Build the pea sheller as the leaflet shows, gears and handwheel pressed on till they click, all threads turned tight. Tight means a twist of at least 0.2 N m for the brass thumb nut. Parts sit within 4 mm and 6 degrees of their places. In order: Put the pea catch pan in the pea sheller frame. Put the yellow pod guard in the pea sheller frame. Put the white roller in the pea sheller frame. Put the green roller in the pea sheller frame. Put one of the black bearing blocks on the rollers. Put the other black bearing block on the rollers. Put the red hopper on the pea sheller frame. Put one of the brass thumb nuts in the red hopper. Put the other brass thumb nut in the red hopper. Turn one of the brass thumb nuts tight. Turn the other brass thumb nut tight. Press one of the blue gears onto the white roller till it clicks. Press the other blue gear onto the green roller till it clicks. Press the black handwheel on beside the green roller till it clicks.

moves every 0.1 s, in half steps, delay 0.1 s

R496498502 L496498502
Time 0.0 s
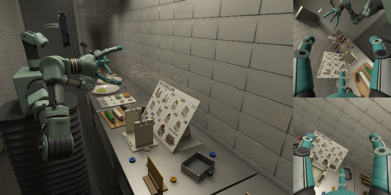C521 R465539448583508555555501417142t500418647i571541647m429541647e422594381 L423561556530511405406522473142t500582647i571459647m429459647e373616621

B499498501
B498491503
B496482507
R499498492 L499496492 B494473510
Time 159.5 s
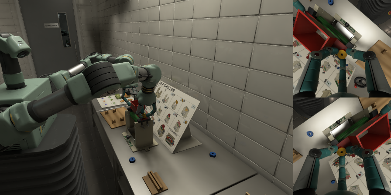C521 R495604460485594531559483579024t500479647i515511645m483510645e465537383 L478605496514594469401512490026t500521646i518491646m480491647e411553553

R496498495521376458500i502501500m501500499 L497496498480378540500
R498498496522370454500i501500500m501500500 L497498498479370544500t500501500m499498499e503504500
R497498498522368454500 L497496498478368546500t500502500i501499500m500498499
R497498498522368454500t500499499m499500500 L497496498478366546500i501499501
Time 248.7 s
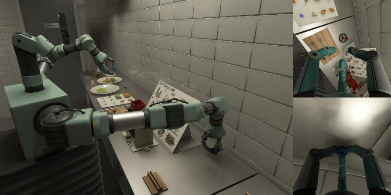C521 R580644441506600502480499598022t500481646i517510646m484509646e520574398 L437572559550582527565444552035t500526647i522487647m478487646e340545543

hold
R497496498
Rm525486484
hold
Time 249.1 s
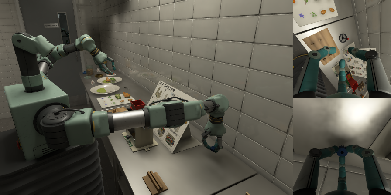C521 R580642441505600502480499598022t500481646i517510646m484509646e520573398 L437572559550582527565444552035t500526647i522487647m478487646e340545543

hold
R487480490
R478460483
R466436469
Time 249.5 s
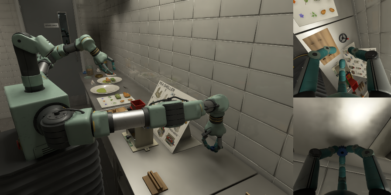C521 R580642441505600502480499598022t500481645i517510646m484510646e520573397 L437572559550582527565444552035t500526647i522487647m478487646e340545543

R451428458
R443438452
R442460451
R453484462
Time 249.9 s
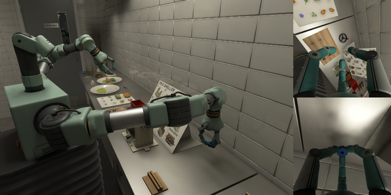C521 R573631435506600502480499598022t500481645i517510646m484510646e522563381 L437572559550582527565444552035t500526647i522487647m478487646e340545543

R468498473
R482504487
hold
hold
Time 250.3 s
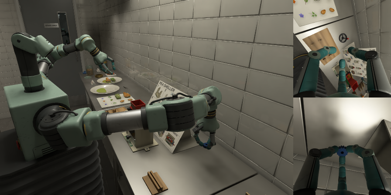C521 R567629429506600502480499598022t500481645i517510646m484510646e521560372 L437572559550582527565444552035t500526647i522487647m478487646e341545543

hold
hold
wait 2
R500496500
hold
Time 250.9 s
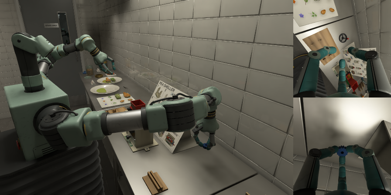C521 R567629429505600502480499598022t500481645i517510646m484510646e521561372 L437572559550582527565444552035t500526647i522487647m478487646e340545543

hold
hold
Rm526487484 B500501499
B501505490
B502514473
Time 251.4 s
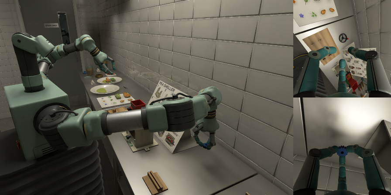C521 R567629429505600502480499598022t500481645i517510646m484510646e521561372 L437572559550582527565444552035t500526647i522487647m478487646e340545543

B504523455
B506529443
B507531438
B506530442
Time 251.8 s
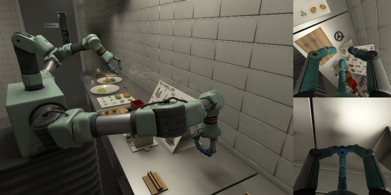C521 R564629416505600502491499600022t500481645i517510646m484510646e512561365 L450572559553582522570444544035t500526647i522487647m478487646e352545555

R500500497 B504525452
B502516469
hold
hold
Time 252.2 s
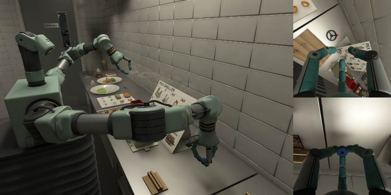C521 R558629402506600500505499600022t500481645i517510646m484510646e499561357 L465573561555582514576444534035t500526647i522487647m478487646e367545569

Ri474486483m525486484
hold
hold
hold
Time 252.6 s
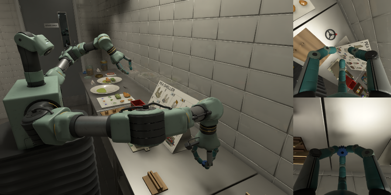C521 R558630400506600501505499600022t500481645i517510646m484510646e499561357 L465572558555582514576444533035t500526647i522487647m478487646e368545568

hold
hold
hold
R492490501506504502500
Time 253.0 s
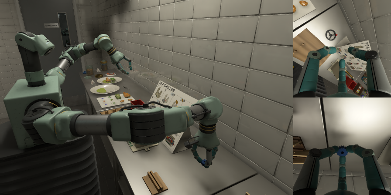C521 R558629401506600501505499600022t500481645i517510646m484510646e499561357 L465572560555582514576444534035t500526647i522487647m478487646e368545569

R482482507512508507500
R467470518525518514500
R452464527536524519500
R439464532544530525500
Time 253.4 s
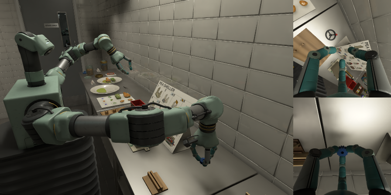C521 R555627403502600507510493599022t500481645i517510646m484510646e498561355 L465572559555582514576444534035t500526647i522487647m478487646e368545569

R429468534546532529500
R424474538548532533500
R423480539545532536500 L498498499
R422488541546530539500
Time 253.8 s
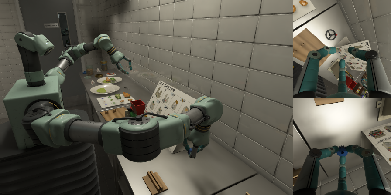C521 R544622410490594534531471590022t500481645i517510646m484510646e495564344 L465572559555582514576444534035t500526647i522487647m478487646e368545569

R422492544543530542500
R421496545542528544500
R421498545542526547500
R422502547541522548500
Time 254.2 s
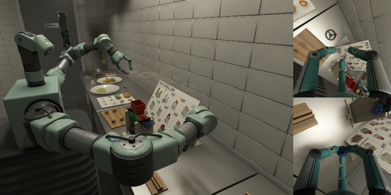C521 R530620418477577559556460573022t500481645i517510646m484510646e491572335 L465572559555582514576444534035t500526647i522487647m478487646e368545569

R423504549540520550500
R424504551539518552500
R425504554538516553500
R428504556538512553500
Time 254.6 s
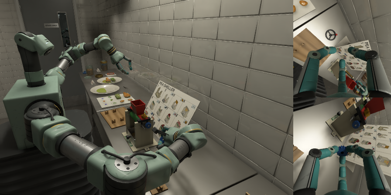C521 R516620427467552579576465555022t500481645i517510646m484510646e487581330 L465572559555582514576444534035t500526647i522487647m478487646e368545569

R431502558538510553500
R437502558534506551500
R444500551530504547500
R457498540522502537500
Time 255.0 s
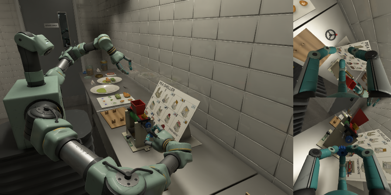C521 R504620437460521589588482543022t500481645i517510646m484510646e485591330 L465572559555582514576444534035t500526647i522487647m478487646e368545569

R472498527515502524500
R484498515509500512500
hold
R496498499502500501500
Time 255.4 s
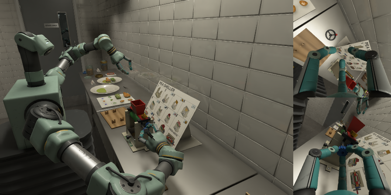C521 R498620443459504591591493541022t500481645i517510646m484510646e485598333 L465572559555582514576444534035t500526647i522487647m478487646e368545569

hold
hold
R498496499
R499496502
hold
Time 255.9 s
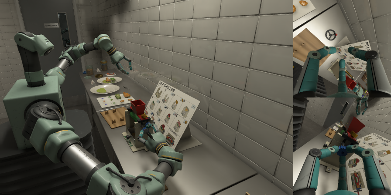C521 R498620443459503591591494541022t500481645i517510646m484510646e485598333 L465572559555582514576444534035t500526647i522487647m478487646e368545569

R496498505
R494498508
R493498512
R492498514
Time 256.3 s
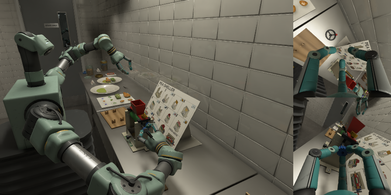C521 R498620445459504591591493541022t500481645i517510646m484510646e485598333 L465572559555582514576444534035t500526647i522487647m478487646e368545569

R492496511
Rt501518491i473487483
hold
R498498499
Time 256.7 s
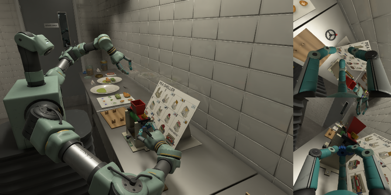C521 R497620447459504591591493541022t500481645i517511646m484510646e486599334 L465572559555582514576444534035t500526647i522487647m478487646e368545569

hold
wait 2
R496498505
R493498510
R491498516
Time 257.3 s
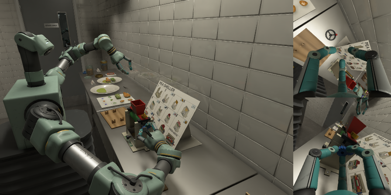C521 R497620447459504591591493541022t500481645i517511646m484510646e486599334 L465572559555582514576444534035t500526647i522487647m478487646e368545569

R488496519
R488496519
R491498516
R494498508t501518491i474485483
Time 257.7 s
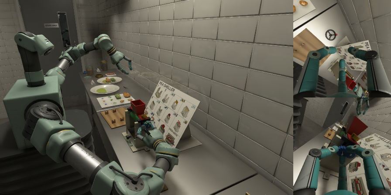C521 R495620450459503591591494541022t500481645i517511646m484510646e487600336 L465572559555582514576444534035t500526647i522487647m478487646e368545569

hold
hold
hold
R496498502t501527484i465480471m535481473e507494508
R494498508t501531480i461478465m539479467e507494508
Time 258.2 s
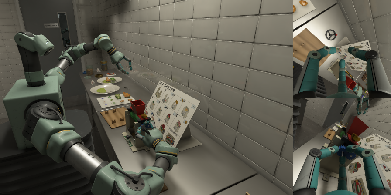C521 R495620451459503591591493541022t500481645i517510646m484510646e487600337 L465572559555582514576444534035t500526647i522487647m478487646e368545569

R489496514t501531479i461478464m539479466e509496512
R487496520e508506516
R485496524t501530480m539478466
R483498530
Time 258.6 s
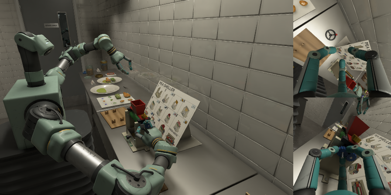C521 R494620453459504591591494541021t500482645i516511645m484510646e488599338 L465572559555582514576444533035t500526647i522487647m478487646e368545569

R479498534
R480496537t500530480i463477467m539477464
hold
hold
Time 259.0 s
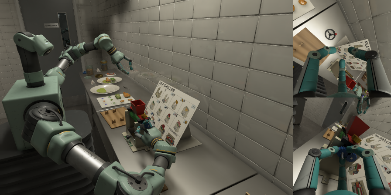C521 R494620453460503592591494540021t500482644i516510644m484509645e489600338 L466572558555582514576444533035t500526647i522487647m478487646e368545569

Rm538478466
hold
hold
R482496527t500529482i464479471m537479470
R486496519t500527485i467481476m534481474
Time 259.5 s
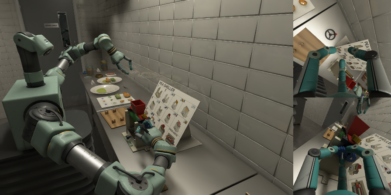C521 R494620453460504592591494540021t500481644i516509644m484509644e489600339 L466572558555582514576444533035t500526647i522487647m478487646e367546569

R491496508t500524487i470482479m531482478
R494496498t500523488i472483481m530483480
R498498493t500522489i473484482m528484481
R500498490t500521489i474485483m528485481
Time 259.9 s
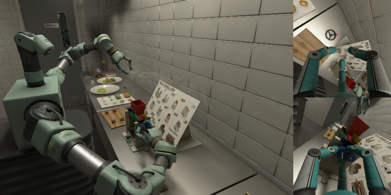C521 R494620453459504591591493541022t500481645i516509645m484509645e489599338 L465572560555582514576444534035t500526647i522487647m478487646e367546569

R501498488t500521490m527485482
R502498487i475485484
Rt500520490i475486484m526486483
hold
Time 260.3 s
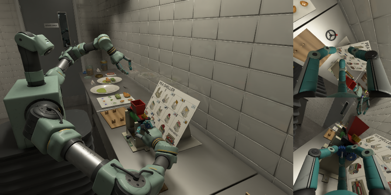C521 R494620452459504591591493541022t500480645i517509645m484509645e488599337 L465572560555582514576444534035t500526647i522487647m478487646e367545569

hold
R498496499t500515493i481489489m520489488
R496496502t500505498i493496497m507496497
R496496502t500499500i501500500m499500500
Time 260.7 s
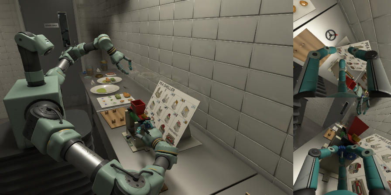C521 R495620452459504591591493541023t500480646i517510645m484509646e488599337 L465572560555582514576444534035t500526647i522487647m478487646e368545569

R495498504t500498500i502501500m499501500
R496498502t500497500i503501500m498501500
R497498500t500496500i503502500m497502500
R500496493t500488500i511506500m487508500
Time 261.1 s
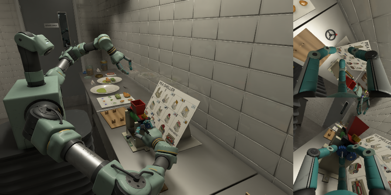C521 R494620452459503591591494541029t500477646i519511646m481510646e488599337 L465572559555582514576444533035t500526647i522487647m478487646e368545569

R504496485t500480501i517510501m482511500
R511496468t500475501i522513501m478513500
R519492454500500497500t500473500i524514500m477514500
R528474439498502489500t500482500m483510500
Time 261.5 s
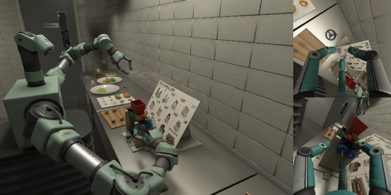C521 R496619449459504591591493541076t500452647i539522647m461522647e487599336 L465572560555582514576444534035t500526647i522487647m478487646e368545569

R533450430497504480500
R533414432497508468500
R530386443496508459500i502501500
R524362461496508452500
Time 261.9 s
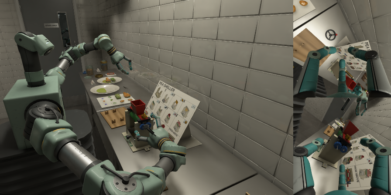C521 R502610437463510592591482538105t500439647i552530646m448530647e484592328 L465572559555582514576444534035t500526647i522487647m478487646e368545569

R517354478494508451500
R512352491493508452500
R511360498492506454500
R509378502493504460500
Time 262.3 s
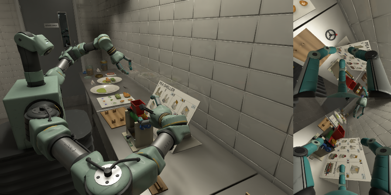C521 R506585434472523593583457535105t500439647i553530646m448530647e480579322 L465572559555582514576444534035t500526647i522487647m478487646e368545569

R508400503492502467500
R504430501495502476500
R504456501496502485500
R501478498
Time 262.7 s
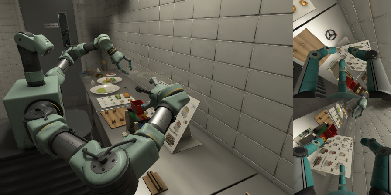C521 R508569434479532592574443536105t500439647i553530646m448530647e482571323 L465572559555582514576444534035t500526647i522487647m478487646e368545569

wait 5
R497498500
hold
hold
R497498500 B500502500
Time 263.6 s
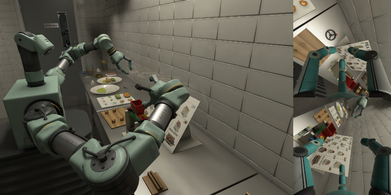C521 R508568434480532592573442536105t500439647i553530646m448530647e482569324 L465572559555582514576444534035t500526647i522487647m478487646e368545569

B500509500
B500519500
B500529500
B500539500
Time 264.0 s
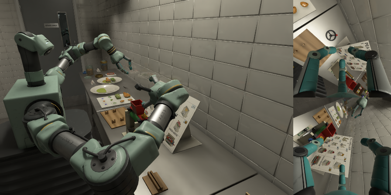C521 R507568436480532593573442536105t500439647i553530646m448530647e480569327 L465572561555582514576444533035t500526647i522487647m478487646e366545572

B501547499
B501554499
B500560499
B500564499
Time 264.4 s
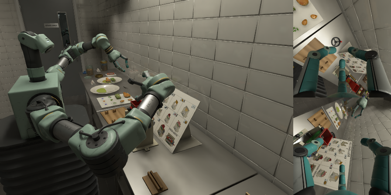C521 R499568454480532592573442536105t500439647i553530646m448530647e473569344 L456572580555582514576444534035t500526647i522487647m478487646e358545589

B500567499
B501568500
B500569500
B501567499
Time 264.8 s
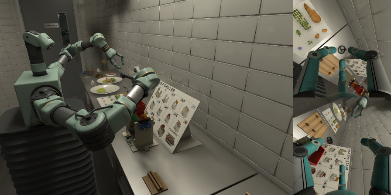C521 R487568479480532593573442536105t500439647i553530646m448530647e461569369 L445572604555582514576444533035t500526647i522487647m478487646e348545614

B500563499
B500557499
B500551500
B501544500
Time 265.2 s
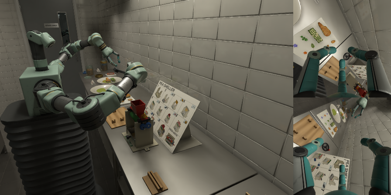C521 R476568504481533592573442536105t500439647i553530646m448530647e449569393 L434573629555582513576444533035t500526647i522487647m478487646e337545638

B501536500
B500526499
B500516499
hold
